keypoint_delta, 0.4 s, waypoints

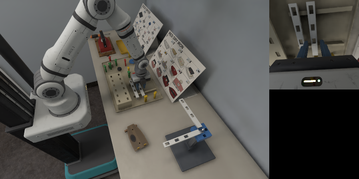R 15 751 615, -1 100 0, 95 1 32, 34. Base. Camera 811, -3 78 62, 100 4 0

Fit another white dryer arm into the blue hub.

R500524500 B500500500
